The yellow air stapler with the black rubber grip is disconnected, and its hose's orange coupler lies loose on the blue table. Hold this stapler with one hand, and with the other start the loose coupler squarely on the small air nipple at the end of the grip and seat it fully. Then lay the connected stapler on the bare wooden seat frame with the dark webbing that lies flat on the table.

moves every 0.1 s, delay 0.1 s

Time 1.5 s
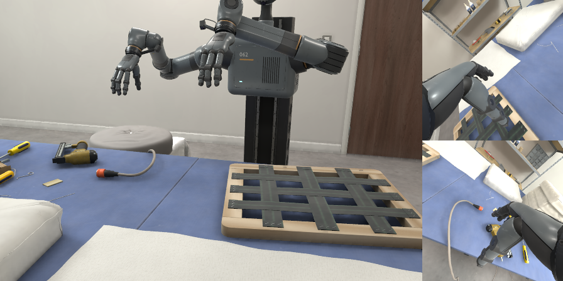C517 R423557600499600500464500407096t517487622i529606624m506607625r482607621e451548702 L502536512500600499535500594096t517513622i529394623m506393625r482393621e596523542

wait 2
Lr501511501
Lr504542495
Lr505563468
Lr504553450
Lr501527455
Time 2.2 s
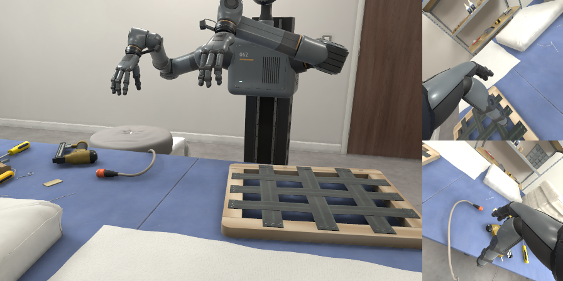C517 R423557600499600500464500407096t517487622i529606624m506607625r482607621e451548702 L502536512500600499535500594096t517513622i529394623m506393625r487447605e596523542

hold
hold
R500501498 Lm500501500r500499495
R498508489500499500500t500506502i499494501m500494500r501494500 L501504502501499501500t500494502i499506501m500506500
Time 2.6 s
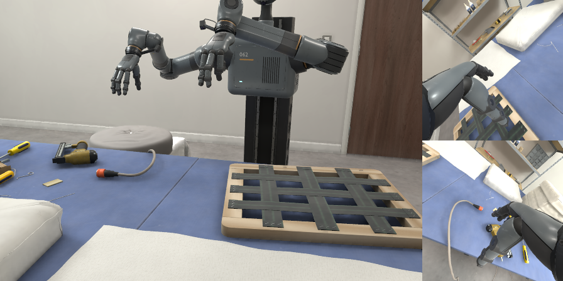C517 R423557600499600500464500407096t517487622i529606624m506607625r482607621e450548702 L502536512500600499535500594096t517513622i529394623m506393625r487461570e596523542

R495516478500498500500t500511502i499489501m500488500r501488500 L502508504502498502500t500489502i499511501m500512500
R492523468500497500500t500511501i499489501m500488500r501488500 L504514506502497503500t500488502i499511501m500512500
R491528460500496500500t500512500i499488500m500488500r501489500 L505518507503496503500t500489500i499512500m500512500
R491531457500496501500t500510500i500495500m500489500r501490500 L505521509504495504500t500490500i499512500m500512500
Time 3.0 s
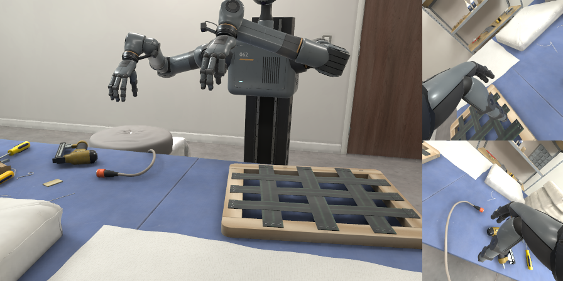C517 R421565589500600500468500405080t517498624i528595625m506595625r483595621e444543695 L503540515497600502532499595080t517502624i528405625m506405625r487460567e599527541

R491532457499496501500t500504500i500496500m500495500r500495500e481479470 L506523510505494505500t500491500i499511500m500512500
R491531457499496500500t500502500i500500499m500499500r500496500 L506523511505494505500t500490500i500504500m500505500
R491530458499496500500t500507500i500496500m500499500 L506523511505494505500t500497500i500504500m500505500
R490530458499496501500t500501500i500498500m500498500 L506524511505495504500t500498500
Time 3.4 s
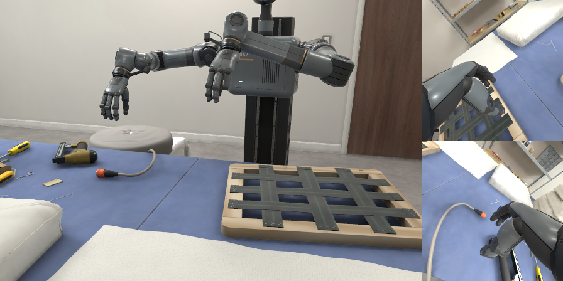C517 R417579570500600501474501404068t517505624i527589624m506589625r484588621e436535680 L506550519489599508524495597058t517491624i527416625m506416625r487460567e603535542

R490531457499496501500t500504500i500496501 L506524511504495504500t500502500i500500499m500501500
R491531456499496500500t500511499i499492500m500495499 L506524511504494505500t500494500i500502500m500503500r500500499
R492531455499495500500t500499500i500499500m500499500 L506524511505494505500t500500499i500501500m500501500r500500499e512516504
R493531456499495501500t500497500 L506522510505495504500t500499500m500502500
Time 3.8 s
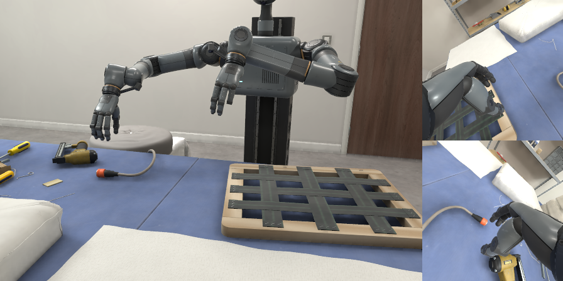C517 R411592552500600501479501402054t517513624i527583625m506585624r484587621e434547660 L508561524481597514516489598054t517489624i527418624m506419625r487460567e609543544

R493530457499496501500 L505519509504496504500t499500500m500499500r500500501
R494525463499496501500m500501500 L503514507503497503500t500499500r500500501
R496519472 L503510505502497502500m500499500
R498510484 L502505503
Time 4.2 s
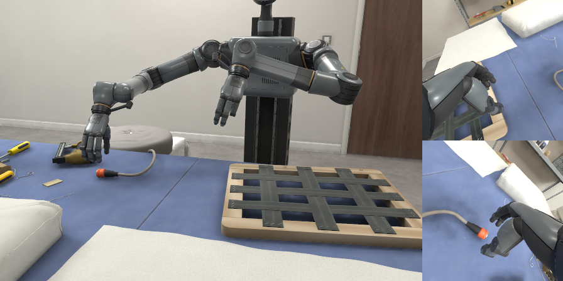C517 R408604535500600501485501401062t517508624i527586625m506586625r484587621e438555642 L510568528475595517511485598053t517488624i527419625m506419625r487460567e612549545

R500503495500499500500
hold
hold
R503508502499501500500t500502500i500497500m500497500r500497500
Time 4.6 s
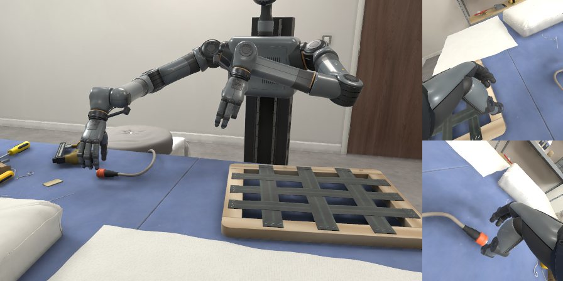C517 R407606533500600501486501401062t517507624i527586625m506586624r484587621e438555641 L510569528474595517510485598052t517488624i527419625m506419625r487460567e612549546

R506517504t500508500i499492500m500492500r501492500
R505521503t500512500i499488500m500488500r501488500
R503520501t500511500i499488500m500488500r501488500
R501517501t500510500i499488500m500488500r501488500 L500500500
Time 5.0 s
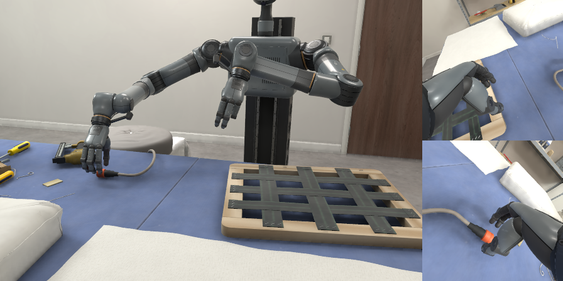C517 R409613534500600500485500401045t517516624i526577625m506577625r485578621e440559642 L510569528474595518510485598052t517488624i527419625m506419625r487460567e612549546

R500513500t500510500i499488500m500488500r501488500
R500506500t500510500i499494500m500495500r500494500
Rt500505500i500495500m500495500r501494500
Rt500504499i500496499m500498499r500494500
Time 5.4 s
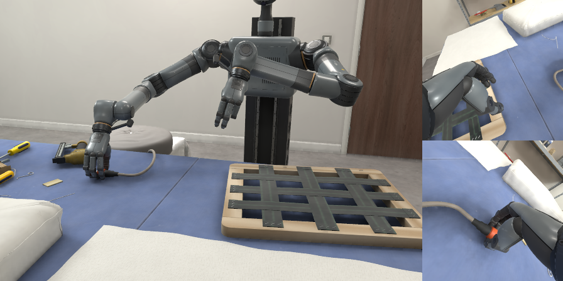C517 R409617534500600500485500401025t517525624i525566625m506566625r486566621e440560642 L510569528474595517510485598052t517488624i527419625m506419625r487460567e612549546

Rt502516495i499489497m500494498
Rt503527490i499483494m500491496
Rt503525491i499485495m500492497
Ri499484495m500490497r500497500
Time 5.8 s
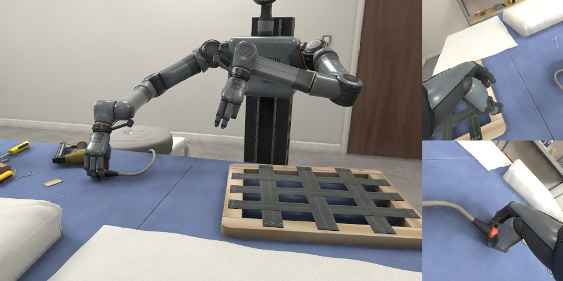C517 R409617534500600500485500401021t517528623i525565625m506566625r486560621e440560642 L510569528474595518510485598052t517488624i527419625m506419625r487460567e612549546

Rt503522493
hold
Rt503521494i499485496m500491497
R500499500t502518495i499487496m500492497 L499500500
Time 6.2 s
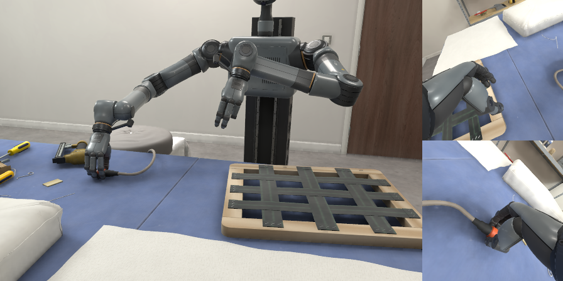C517 R409617534500600500485500401021t517527623i525564625m506565625r486558621e440560642 L510569528474595518510485598052t517488624i527419625m506419625r487460567e612549546

R501494500t502517495i499488496 L496501501
R502488500t502516496i499489497m500493498 L491503501
R503479500t502515496i499490497 L485504502
R504472501m500494498 L480505503
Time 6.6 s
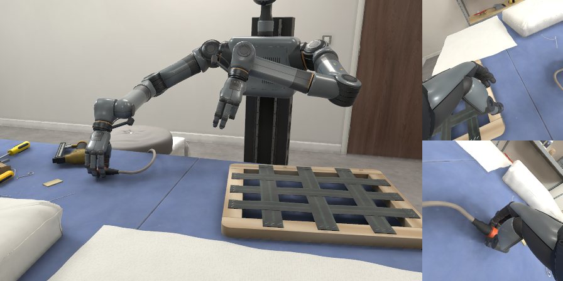C517 R410614534500600500485500401022t516526623i525564625m506565625r487557621e439558643 L507570529474595518510484598052t517488624i527419625m506419625r487460567e609549545

R508466501498500500500t502515496i499491497 L477505502
R512465502496500501500 L475506502
R520472503491500501500 L474506503
R526481505485500501500 L474507503e477495501
